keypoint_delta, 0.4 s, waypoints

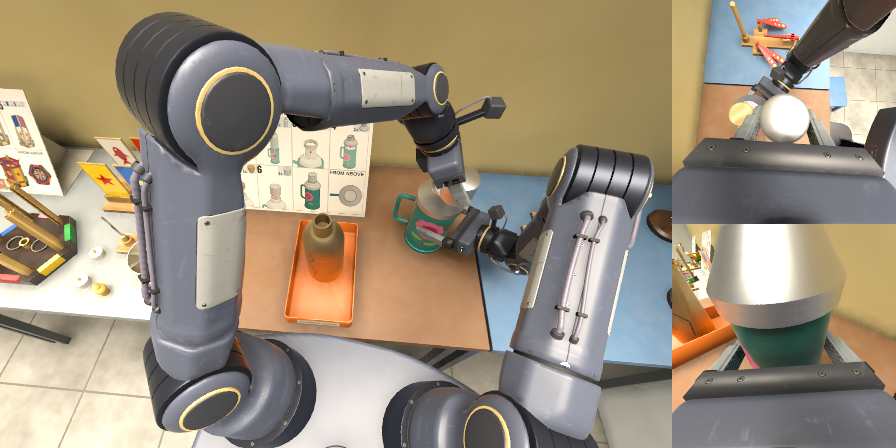R 248 693 455, -73 27 63, 65 0 76, 103. L 234 476 381, 54 84 -7, -12 -1 -99, 59. Base. Head 13 58. Camera 799, 0 85 53, 100 0 0

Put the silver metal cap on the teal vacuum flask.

R500500500507501508493501493 L515507565512501528492499509 B500500500 E499499
